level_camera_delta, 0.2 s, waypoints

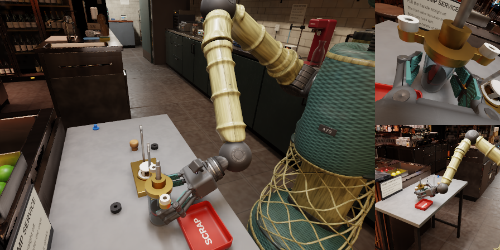R -56 438 376, -85 42 -33, -37 0 93, 75. Base. Camera 496, 1 48 87, 100 -3 0

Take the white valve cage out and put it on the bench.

R529492512 B500500500
